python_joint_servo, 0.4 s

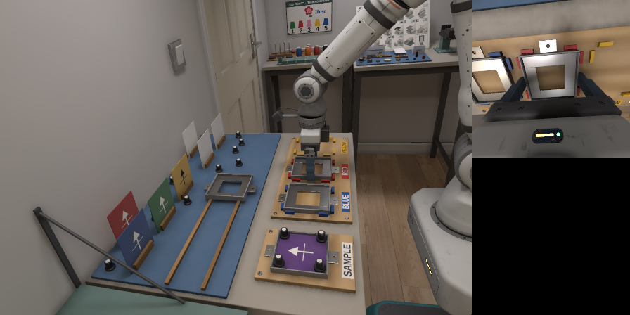R joints 17 8 129 0 43 -14, 421 -108 28, 1 0 -100, -5 -100 0, 104. Torso joints 415. Base. Camera 403 676 506, 25 -84 -48, -97 -21 -13
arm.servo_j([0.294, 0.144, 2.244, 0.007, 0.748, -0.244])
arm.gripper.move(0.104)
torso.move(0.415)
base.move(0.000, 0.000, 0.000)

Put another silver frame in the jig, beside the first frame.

arm.servo_j([0.293, 0.148, 2.247, 0.005, 0.741, -0.242])
arm.gripper.move(0.110)
